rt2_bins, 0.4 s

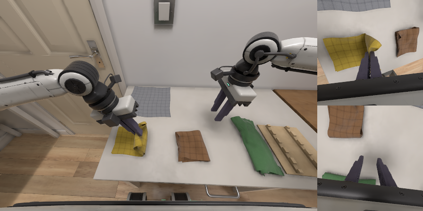R 424 -246 902, 0 0 -100, 100 -3 0, 40. L 345 80 884, -1 -36 -93, -3 -93 36, 3. Base. Head 0 48. Camera 149 0 1260, 67 0 -74, 0 -100 0

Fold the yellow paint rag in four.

0 128 128 128 128 128 128 174 129 149 118 114 129 128 253 128 128 128 128 128
